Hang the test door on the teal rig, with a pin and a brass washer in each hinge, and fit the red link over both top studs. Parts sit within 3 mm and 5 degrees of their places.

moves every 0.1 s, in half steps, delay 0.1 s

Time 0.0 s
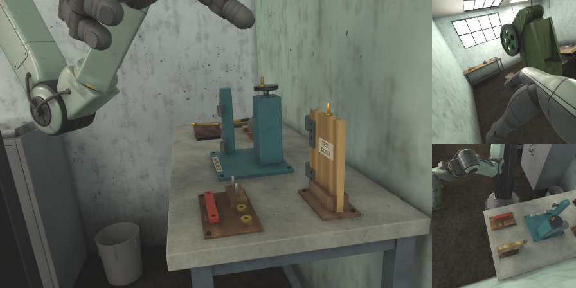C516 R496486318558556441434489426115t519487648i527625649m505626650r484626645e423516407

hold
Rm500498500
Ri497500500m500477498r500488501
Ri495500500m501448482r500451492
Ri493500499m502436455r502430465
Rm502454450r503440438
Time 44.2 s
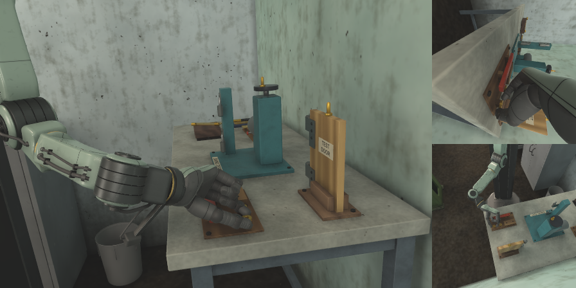C516 R508574390583556497506497600012t520535648i520578650m508553590r487548580e398524415

Rt500504500i501496500
Rt500506500i501494500
Rt500504499i501495499m500500499r500500499
Rt500506498i500494498m500499496r500500496
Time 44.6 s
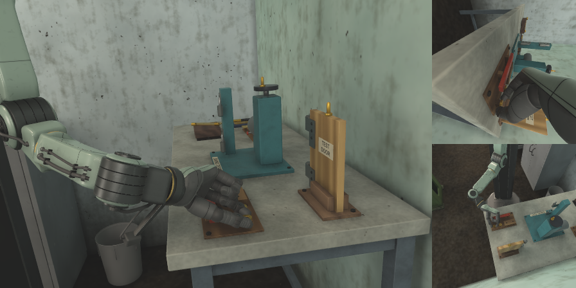C516 R508574390583556497506497600007t520538649i521575651m508553590r487548580e398524415

hold
Rm500500496r500500496
Rm500500496r500500497
Rm500500496r500500497
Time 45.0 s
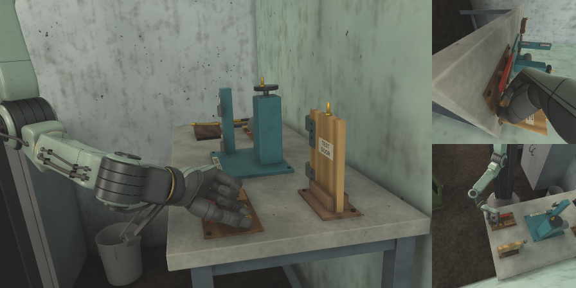C516 R508574389583556497506497600006t520538649i521575650m508552585r487548575e398524415

R500496500
R500476500m500501497r500501498
R499454508500498500500
R493448538500492500500
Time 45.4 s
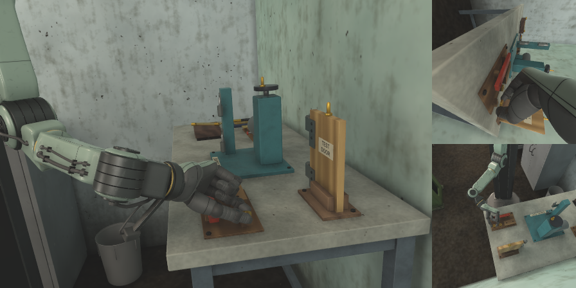C516 R508570390583556497506497600007t520538649i521575650m508553581r487549572e397524415

R487454569500488500500
R482470589500484500500
R479482599500480500500
R479488601502480498500
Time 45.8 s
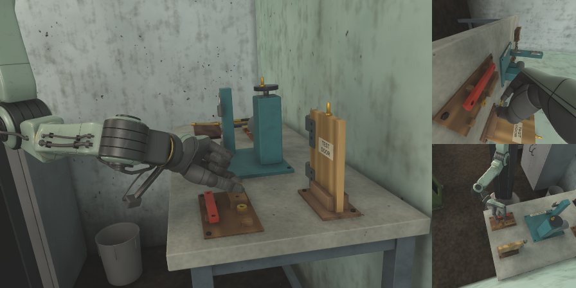C516 R505562406582556505496497600007t520538649i521575650m508553580r487549572e393525420

R481490601502480498500
R481488603502480500500
R481488603500480500500
R479490601500478500500
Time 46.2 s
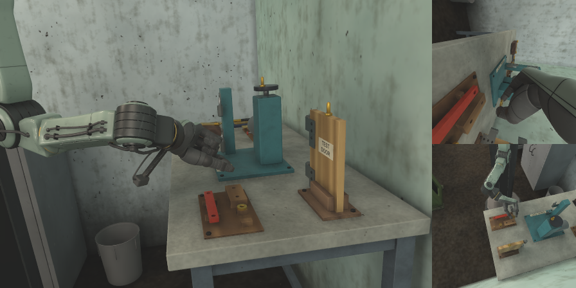C516 R500559432580557518480497598007t520538649i521575650m508553580r487549572e385525426

R481488601502478498500
R481488601502480498500
R481488601502480500500
R481490603502480500500
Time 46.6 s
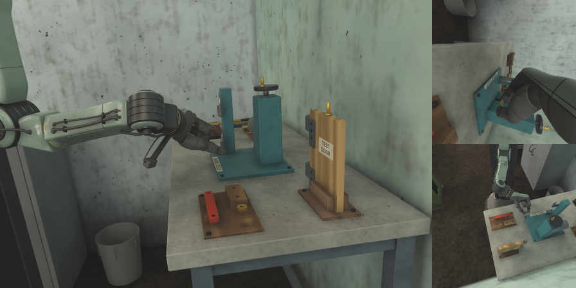C516 R496556452578556529467497594007t520538649i521575650m508553580r487549572e382525427

R481490603502480500500
R483490601502478500500
R491490600502480500500
R508496587502484500500
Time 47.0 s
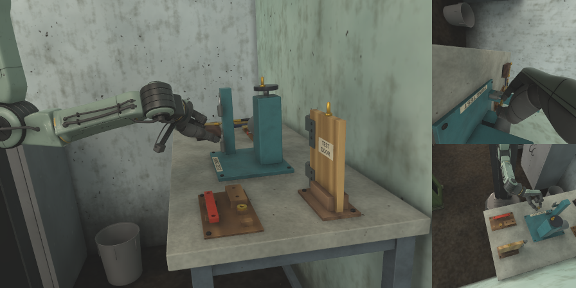C516 R492554475572556540453497588007t520538649i521575650m508553580r487549572e382525427

R527500570502490500500
R537504551502494500500
R536504533
R523502516
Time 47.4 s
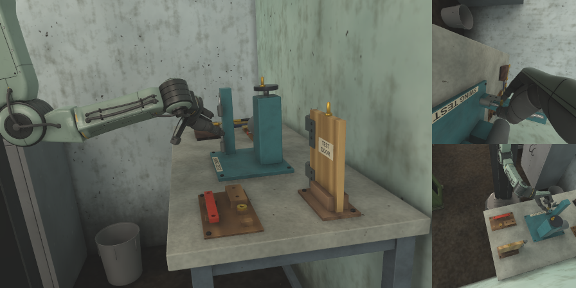C516 R498554490570556545448497585007t520538649i521575650m508553580r487549572e390525427

hold
hold
hold
hold
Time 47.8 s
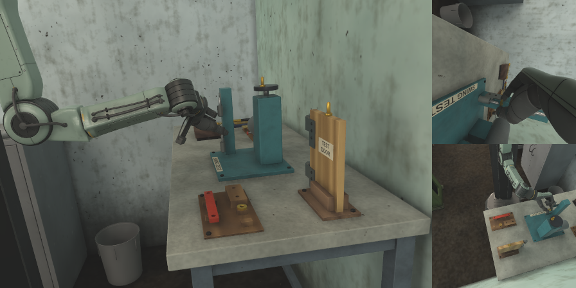C516 R499554491569556545448496585007t520538649i521575650m508553580r487549572e394525428

hold
R500508500
R500516498
R500520498
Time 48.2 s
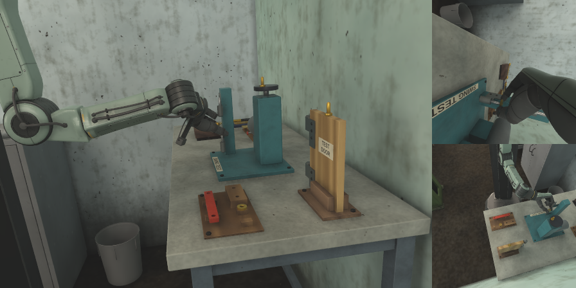C516 R500556491569556545448496585007t520538649i521575650m508553580r487549572e394525428

R500520500
R500524500
R500524500
R500516500
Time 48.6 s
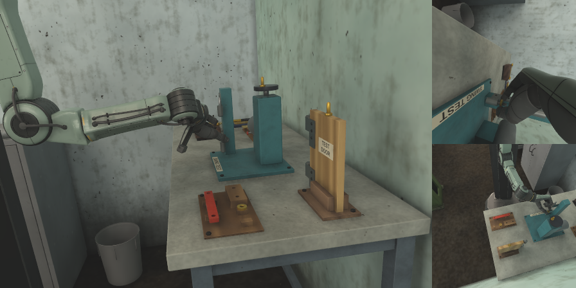C516 R500561491569556545448496585007t520538649i521575650m508553580r487549572e393525428

hold
hold
hold
Rt500502499i500497499
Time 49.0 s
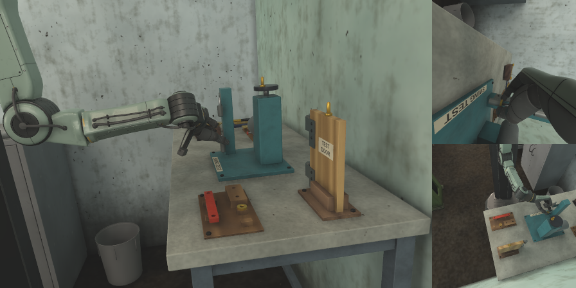C516 R500562491570556545448496585007t519538649i521575650m508553580r487549572e393525428

Rt501500500i500499500
Rt500499500i500501500
hold
Rt500499500i500501500
Rt500499500i500501500
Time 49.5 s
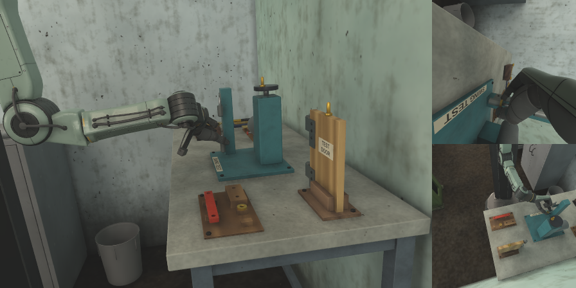C516 R500562491569556545448496585009t520537649i521577650m508553580r487549572e393525428

Rt500498500i500502500
hold
Rm500500503r500499503
Rt500499500m500499506r500499505
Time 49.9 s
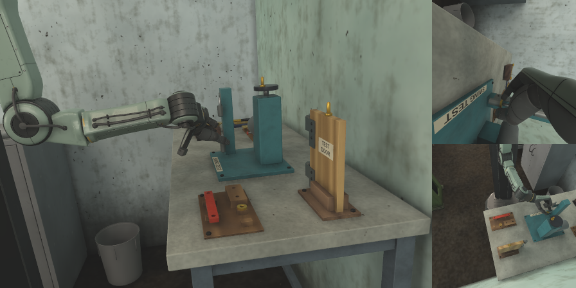C516 R500562491569556545448496585012t520535649i521578650m508553580r487549572e393525428

Rm500499506r500499506
Rm500499504
Rm500500503r500500503
hold
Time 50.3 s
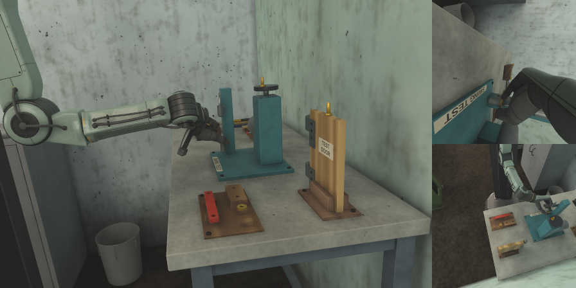C516 R500562491569556545448496585012t519535649i521579650m508552587r487548579e393525428

Rm499501502
R488498493
R469494482
R460490465500506500500t500497500i499502500
R463490449498518500500
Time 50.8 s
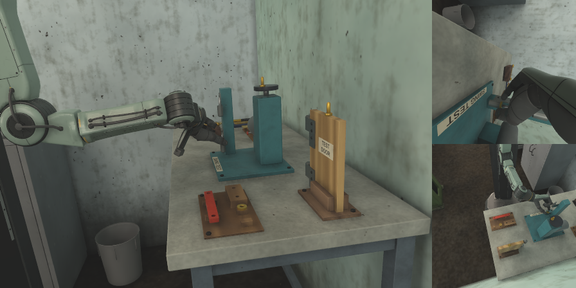C516 R495561488570556545448496586012t519534649i521579650m508553589r487548580e387525427

R476494446498528502500
R493500451500534502500
R507502454500536502500
R511502455498538504500
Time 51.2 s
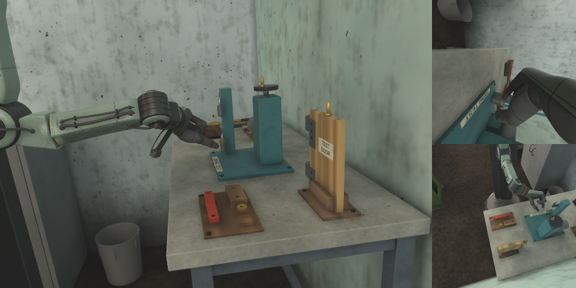C516 R491560477576557531465496594016t519532649i520580650m508553589r487548580e376525426

R511502455498536506500
R511500455497532508500
R513500455497530510500
R513500455497530512500
